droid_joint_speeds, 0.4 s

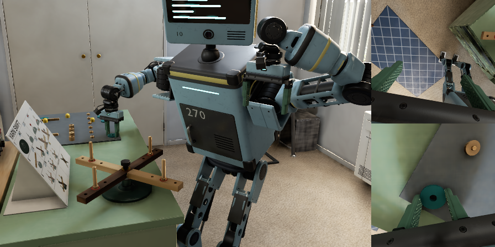R joints 117 135 -112 131 -105 78 -14, 137 -547 20, 1 0 -100, 21 -98 1, 44. L joints 165 71 -101 119 -55 114 -126, 320 351 368, 0 -1 -100, 0 -100 1, 110. Torso joints 441. Base. Camera 1241 805 643, -74 -59 -31, -63 78 1

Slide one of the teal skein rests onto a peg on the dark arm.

[-0.03, 0.01, 0.11, 0.04, 0.07, 0.06, 0.00, 0.70, 0.00, 0.00, 0.00, 0.00, 0.00, 0.00, 0.00, 0.00, 0.000, 0.000, 0.000, 0.000]
